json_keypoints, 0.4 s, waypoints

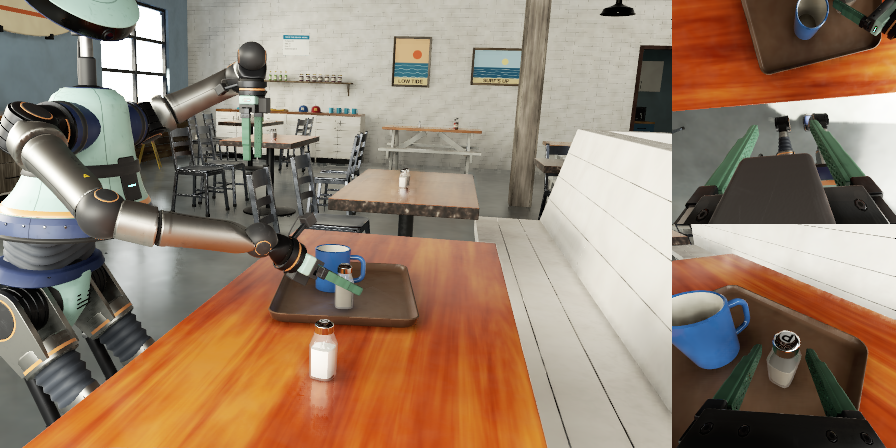R 679 -92 52, 67 56 -49, 64 -77 -1, 64. L 402 107 296, 1 0 -100, 1 -100 0, 76. Camera 883 -1326 439, -18 96 -20, 98 19 3
{"right": {"points": [599.2, -159.0, 110.9, 652.4, -59.8, 51.9, 706.0, -124.3, 51.3]}, "left": {"points": [400.7, 107.1, 416.0, 402.9, 59.1, 296.1, 402.1, 154.8, 295.9]}}

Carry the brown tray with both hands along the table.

{"right": {"points": [561.6, -189.4, 158.3, 615.4, -90.6, 99.1, 668.8, -155.3, 98.9]}, "left": {"points": [441.2, 131.9, 365.2, 461.7, 104.9, 247.9, 459.3, 150.5, 245.9]}}
